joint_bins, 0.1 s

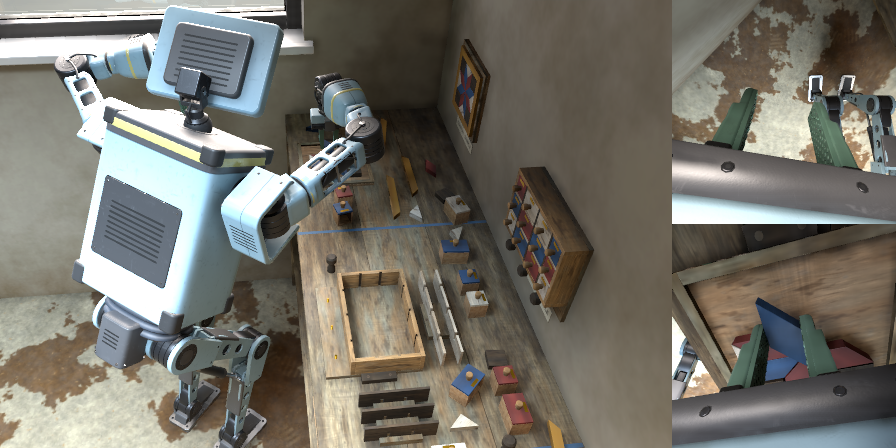R joints 130 18 -99 75 -80 87 17, 594 -93 52, 0 0 -100, 62 -78 0, 30. L joints -36 112 81 122 105 -96 40, 415 319 114, -1 0 -100, -25 -97 1, 49. Torso joints 352. Base. Camera -800 -956 1211, 63 38 -68, 53 -85 2

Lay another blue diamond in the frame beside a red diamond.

127 128 128 129 127 127 128 50 128 128 128 128 128 128 128 115 128 128 128 128
